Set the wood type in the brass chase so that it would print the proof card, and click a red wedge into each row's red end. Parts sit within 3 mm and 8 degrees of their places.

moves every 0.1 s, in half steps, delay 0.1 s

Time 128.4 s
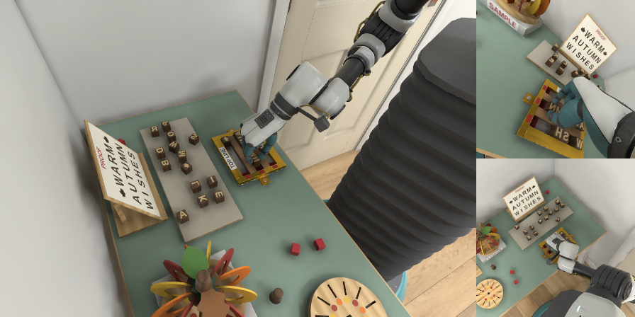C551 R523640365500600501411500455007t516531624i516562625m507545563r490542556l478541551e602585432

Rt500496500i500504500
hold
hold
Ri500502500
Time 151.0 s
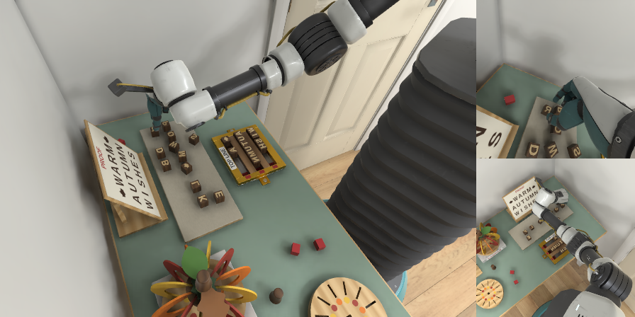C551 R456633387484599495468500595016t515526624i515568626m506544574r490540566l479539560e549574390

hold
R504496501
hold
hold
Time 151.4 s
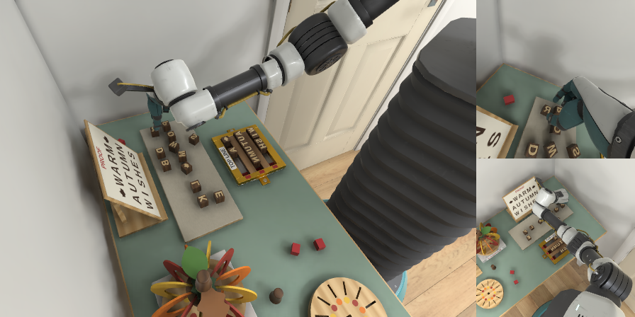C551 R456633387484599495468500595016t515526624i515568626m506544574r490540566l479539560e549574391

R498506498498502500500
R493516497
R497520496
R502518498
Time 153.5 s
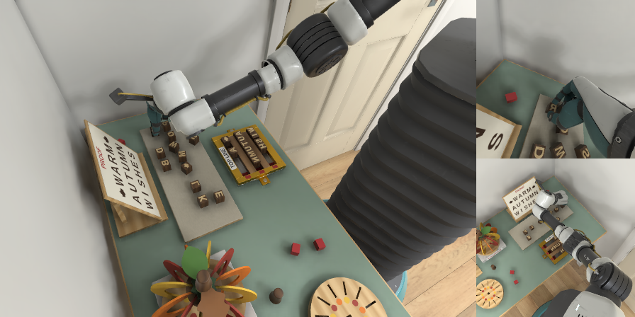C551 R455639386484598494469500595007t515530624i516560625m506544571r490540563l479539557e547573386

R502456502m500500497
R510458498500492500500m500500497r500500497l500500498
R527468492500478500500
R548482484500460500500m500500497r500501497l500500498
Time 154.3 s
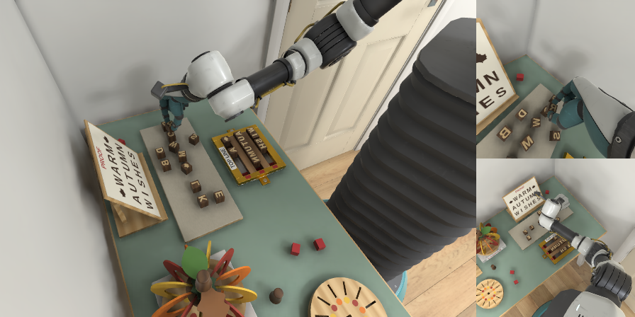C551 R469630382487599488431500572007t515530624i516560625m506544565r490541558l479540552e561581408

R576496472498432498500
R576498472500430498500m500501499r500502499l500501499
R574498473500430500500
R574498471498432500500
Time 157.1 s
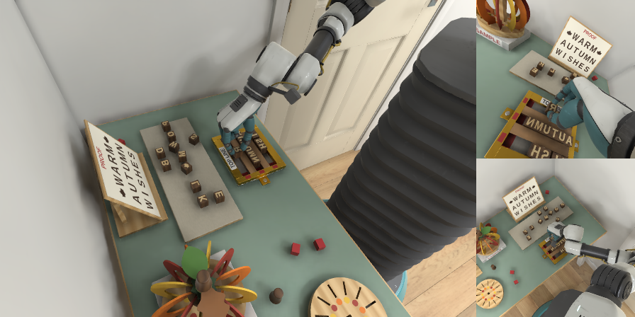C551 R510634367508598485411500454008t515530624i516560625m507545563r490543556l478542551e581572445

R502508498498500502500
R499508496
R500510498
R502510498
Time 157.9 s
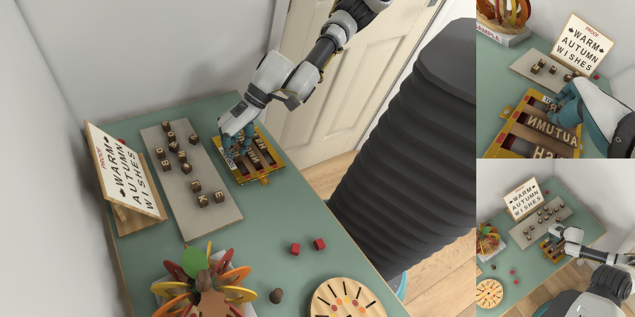C551 R510639367507598484411498454008t515530624i516560625m507545563r490543556l478542551e584575443

R499504504
R498502502
R500502500
hold
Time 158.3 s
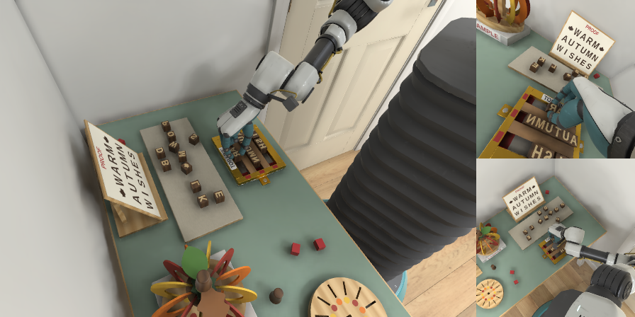C551 R510640368507598484411498454008t515530624i516560625m507545563r490543556l478542551e584575443

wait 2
Rt500506499i501494499
Rt501500500i500499500
Rt500498500i500502500
Rt500496500i500504500
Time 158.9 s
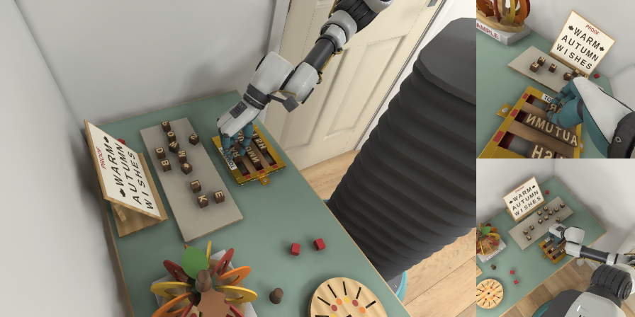C551 R510640368507598484411498454009t515530624i516561626m507545563r490543556l478542551e584575443

Rt500496500
Rt500498500i500504500m500500501
R502500498t499500500i500503500m500501504r500499502l500499501
Rt500501500m500499507r500498506l501498505
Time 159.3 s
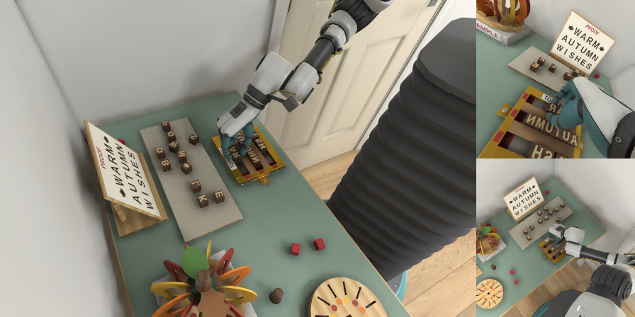C551 R510640368507598484411498454015t515526624i516565626m507545563r490543556l478542551e584575443

Rm500497506r500498504l500498504
R500490498m500498505r500497504
R500476498i499500499m500499503r500498503l500500502
R484464499502492500500r500499503
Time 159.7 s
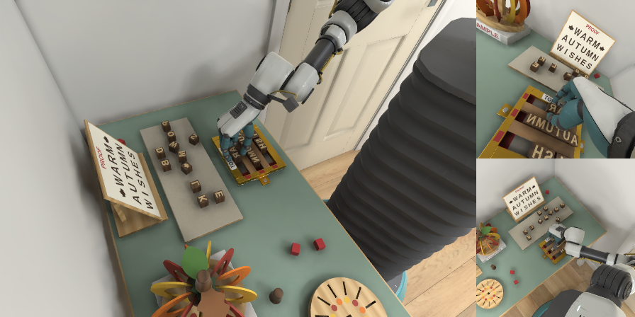C551 R510640368507598484411498454014t515526624i516567626m507543570r490541561l478540555e584575443

R455458501506480501500m500500502r500500502
R427466505511468502500i500501500m500500502r500500502l501500502
R407482507511458504500r500500502
R398492509510454508500m499501502
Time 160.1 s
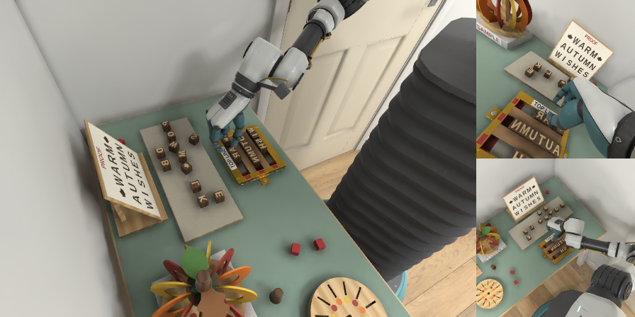C551 R502633369508599488418500443014t515526624i515567625m507543573r490539564l478540557e572568446

R398494509510454510500r500501501l500500502
R402496510508454511500
R414496508506458511500
R432498506506466509500
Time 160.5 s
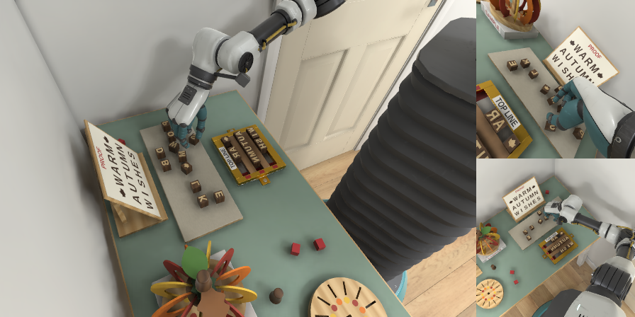C551 R479632372504600497441501419015t515526624i515568625m506544574r490540566l479540559e556565436

R458500503503478505500
R484502499501490504500
hold
hold
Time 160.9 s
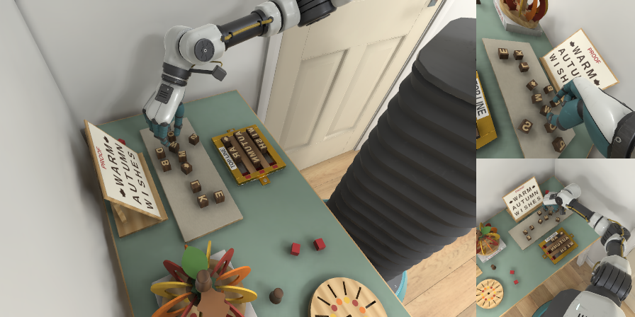C551 R469633373501600500456500410015t515526624i515568625m506544574r490540566l478540560e549566426

hold
R502498500
hold
hold
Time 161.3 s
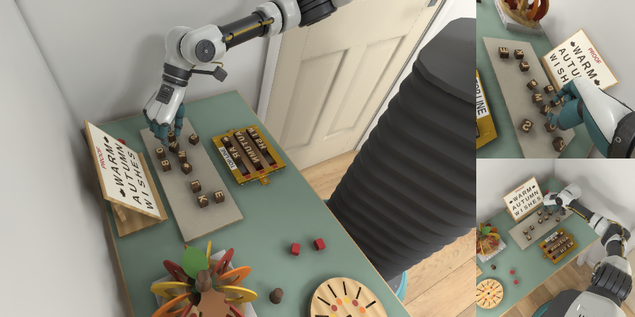C551 R469633373500600500456500410015t515526624i515568625m506544574r490540566l478540560e550566426

R502506500500498500500
R502516500
R502522500
R502520500
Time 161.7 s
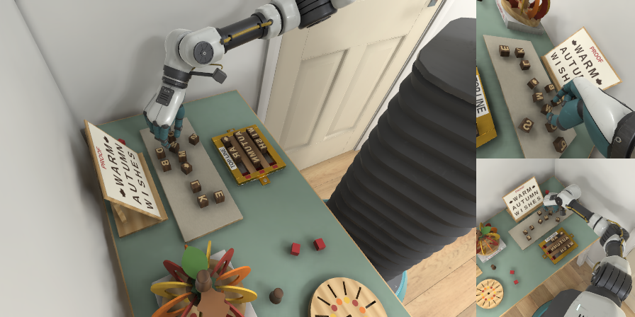C551 R469635373500600500456500410015t515526624i515568625m506544574r490540566l478540560e550567424

R502514500
R502508500
R502502500
hold
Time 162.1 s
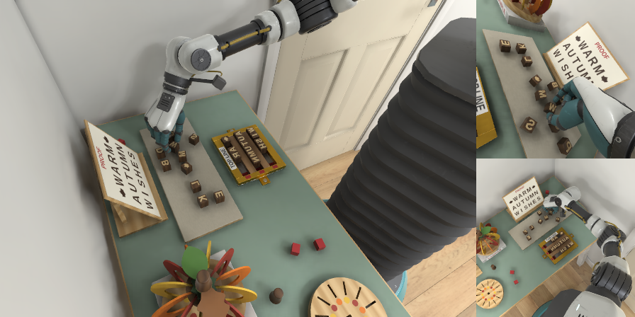C551 R469639373500600500456500410015t515526624i515568625m506544574r490540566l478540560e550569422

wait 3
R504496501
hold
R504496501
hold
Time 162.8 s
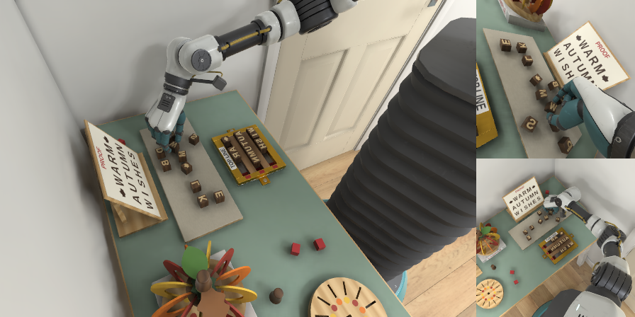C551 R469639373500600500456500410015t515526624i515568625m506544574r490540566l478540560e550569422

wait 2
Rt500504500i500496500
hold
Rt500504500i500496500
Rt500504500i500496500
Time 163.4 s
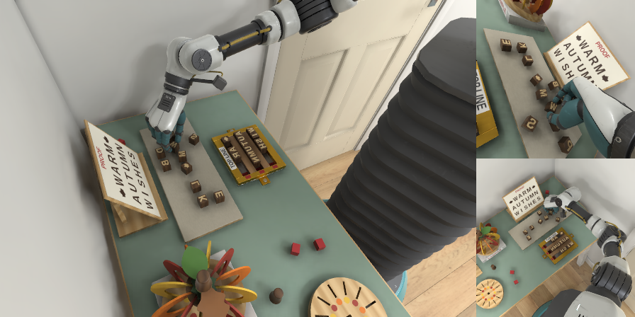C551 R469639373500600500456500410011t515529624i515566625m506544574r490540566l478540560e550569422

Ri500496500
Rt500499500i500498500
Rt500503499i500496499m500500499
R502492500t500508497i501492497m500500497r500500497l500500498
R502480500t501513496i502489496l501500497
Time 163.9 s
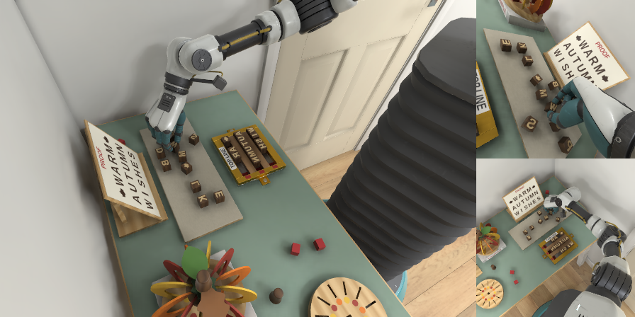C551 R469639373500600500456500410008t515531624i515563625m506544574r490540566l478540560e550569422

R504466499m500500497r500500497
R504456499i501490497m500500497r500500497l501501498
R515458503502506500500t501511497m500500497r500500497l501500498
R540470504502520500500m500500497l500500498
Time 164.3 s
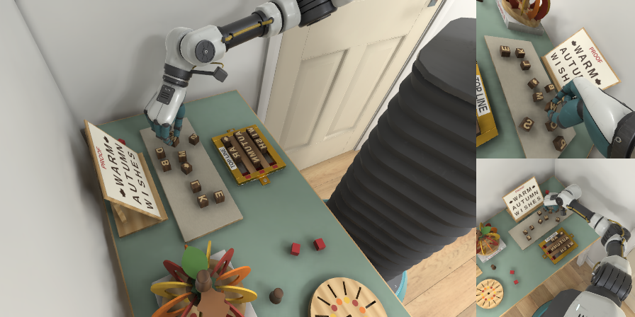C551 R469633373500600500456500410006t515532624i516562625m506544570r490540562l479540556e550566426

R565484507500532500500m500500497r500500497l500500498
R579490508498538500500
R585494507498542500500m500500497r500501497l500501498
R591500506500544498500
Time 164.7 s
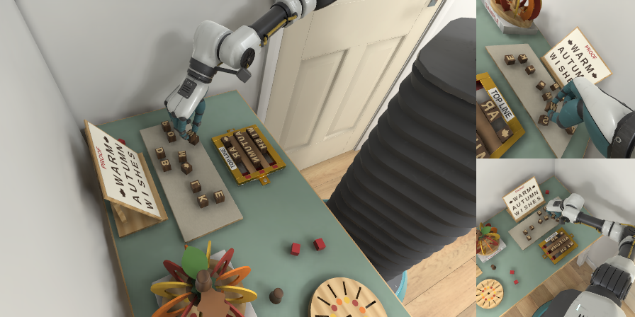C551 R483630375500600501437500423006t515532624i515562625m506544567r490540559l479540554e557562441

R593502505500546498500m500500497l500501498
R587506505500546500500
R568512504500538500500m500501498r499501499l500501498
R546516503500526500500
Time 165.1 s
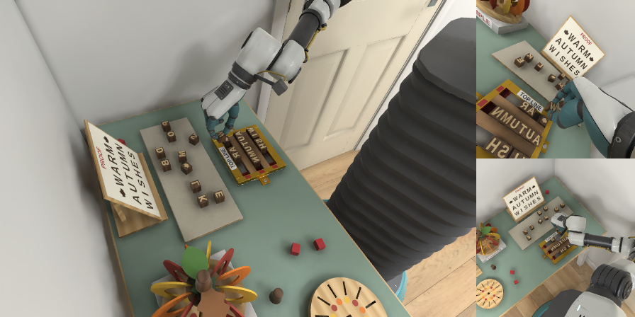C551 R501631377500600500415500447006t515532624i515562625m506544564r490541557l478541552e570563450

R523514501500512500500
R506508499r500502499
hold
hold
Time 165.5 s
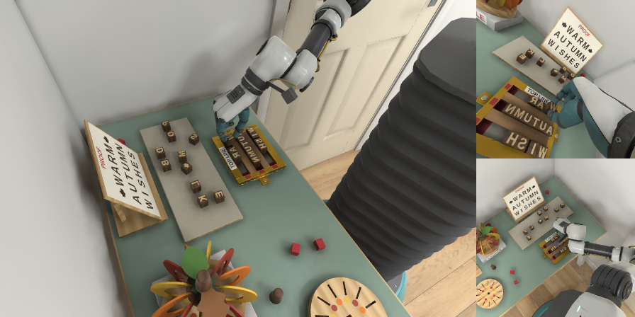C551 R506634377500600500411500454007t515532624i515562625m506545563r490543556l478542551e578568449

hold
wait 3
R499498496
hold
hold
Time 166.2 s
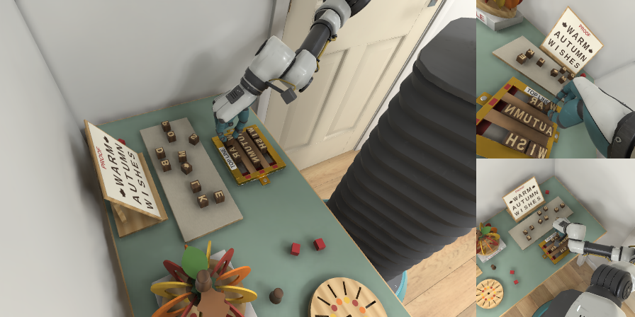C551 R505634377500600500411500453007t515532624i515562625m506545563r490543556l478542550e578568449

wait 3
R500500498
R502504498498500500500
R502508498
R502510498
R500508498
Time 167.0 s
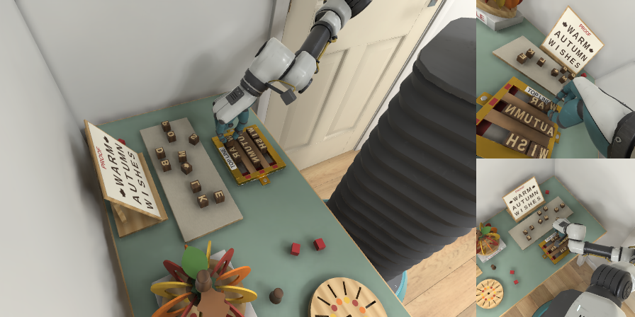C551 R505635377500600499411500454007t515532624i515562625m506545563r490543556l478542550e579569448

R500508498
R502510498
R502510498
R500510500500502502500
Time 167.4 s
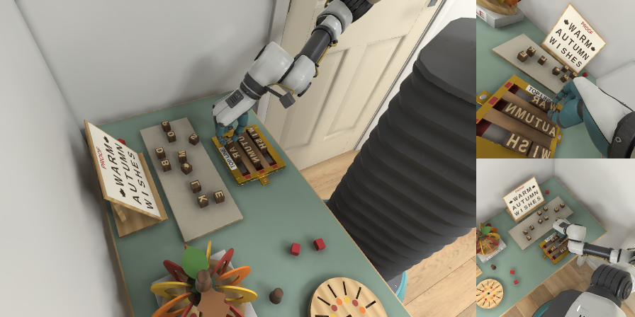C551 R505637377500600499411500453007t515532624i515562625m506545563r490543556l478542550e581571447

R498508502
R498506502500500500500
R498504500
R500502498
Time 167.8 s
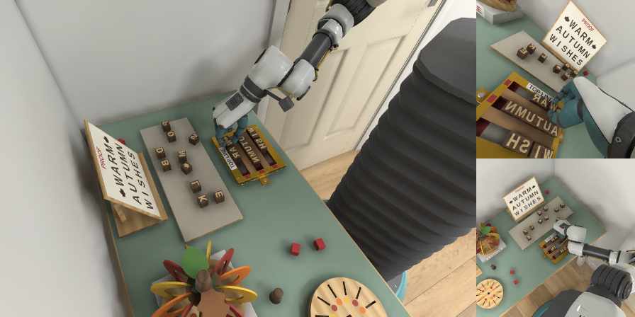C551 R505640378500600499411499454007t515532624i515562625m506545563r490543556l478542550e582572446

hold
hold
Rt501510497i502491497
R500500498t500504499i500496499
